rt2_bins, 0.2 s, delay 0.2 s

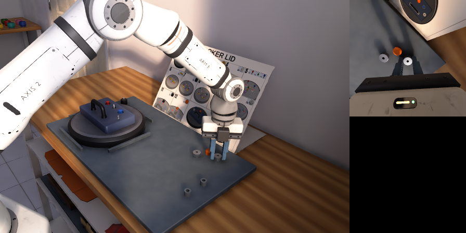R 592 -326 34, 0 1 -100, 42 -91 -1, 24. Base. Camera -113 -517 557, 79 38 -48, 45 -89 3

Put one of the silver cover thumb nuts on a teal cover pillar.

0 125 157 143 128 128 172 255 128 128 128
